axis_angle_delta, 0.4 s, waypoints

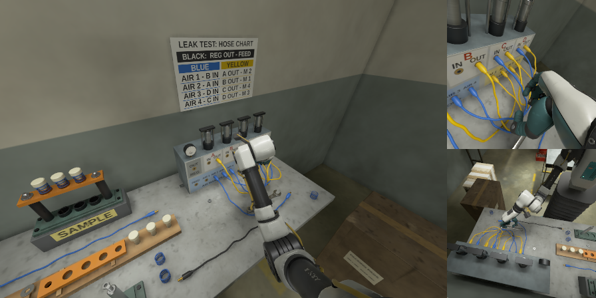R 560 -381 1024, 23 10 -97, 56 -83 5, 18, tips 17 24 106, 17 70 108, 6 43 74, -10 40 66, -21 39 60. Base. Head -22 33. Camera 84 -38 1500, 76 -31 -56, -38 -93 1

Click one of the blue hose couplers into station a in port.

position: -3.6 -4.0 -2.4; rotation: -0.35 0.37 0.86 26.7; gripper: 1.8; thumb: -0.1 0.0 0.0; index: 0.0 0.0 0.0; middle: 0.0 0.0 0.0; ring: 0.0 0.0 0.0; little: -0.1 0.0 -0.1
base: 0.0 0.0 0.0
